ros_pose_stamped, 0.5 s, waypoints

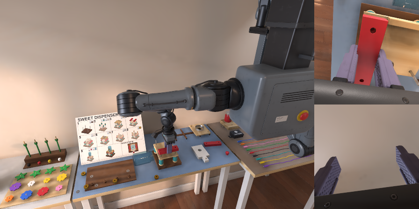R 513 -245 472, 95 6 30, 10 87 -49, 94. L 260 375 126, 0 0 -100, 100 6 0, 31. Base. Camera -555 608 845, 88 -19 -44, -22 -98 -2
right_pose: {position: {x: 0.5131, y: -0.2448, z: 0.4720}, orientation: {x: -0.176, y: 0.563, z: -0.189, w: 0.785}}
right_gripper: {position: 0.0940}
left_pose: {position: {x: 0.2602, y: 0.3745, z: 0.1261}, orientation: {x: 0.685, y: 0.728, z: -0.001, w: 0.001}}
left_gripper: {position: 0.0308}
base: {forward: 0.0000, left: 0.0000, turn_left: 0.000}

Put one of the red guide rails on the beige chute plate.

right_pose: {position: {x: 0.5133, y: -0.2448, z: 0.4723}, orientation: {x: -0.176, y: 0.563, z: -0.189, w: 0.785}}
left_pose: {position: {x: 0.2599, y: 0.3742, z: 0.0955}, orientation: {x: 0.685, y: 0.728, z: -0.001, w: 0.001}}
left_gripper: {position: 0.0478}
base: {forward: -0.0001, left: 0.0000, turn_left: 0.000}
